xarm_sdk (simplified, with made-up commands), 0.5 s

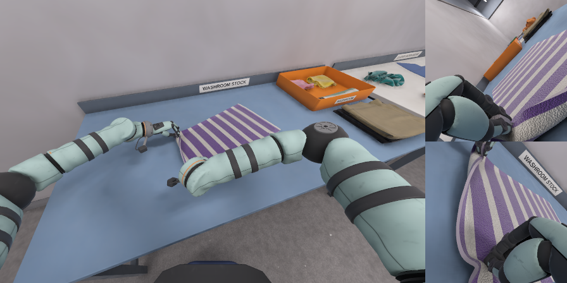R 461 37 813, 3 -1 -100, 99 -10 4, 0, tips 13 43 99, 16 44 103, 4 43 102. L 638 158 842, 26 -43 -86, -45 74 -51, 0, tips 14 -35 105, 19 -42 105, 3 -40 106. Base. Head 0 36. Camera 192 2 1291, 67 0 -74, 0 -100 0
right.set_servo_cartesian([460.7, 37.4, 812.9, 178.0, 0.1, 84.1])
right.set_gripper_position(0)
right.move_thumb(12.8, 43.4, 99.2)
right.move_index(16.5, 43.7, 103.1)
right.move_middle(4.1, 42.5, 101.6)
left.set_servo_cartesian([638.0, 157.8, 841.9, -149.7, 0.1, -148.5])
left.set_gripper_position(0)
left.move_thumb(13.6, -35.2, 104.8)
left.move_index(18.8, -41.6, 105.4)
left.move_middle(3.5, -39.8, 105.7)
base.move(0.0, 0.0, 0.0)
head.move(0.0, 35.5)

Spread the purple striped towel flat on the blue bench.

right.set_servo_cartesian([460.4, 37.2, 811.9, 178.1, 0.1, 84.0])
right.move_thumb(12.2, 36.4, 104.3)
right.move_index(17.9, 42.4, 105.7)
right.move_middle(3.8, 42.6, 105.1)
left.set_servo_cartesian([638.0, 157.9, 842.0, -149.7, 0.1, -148.5])
left.move_thumb(18.9, -73.3, 79.5)
left.move_index(13.3, -14.7, 88.3)
left.move_middle(4.4, -26.6, 97.1)
base.move(-0.1, 0.2, 0.0)
head.move(0.0, 35.4)
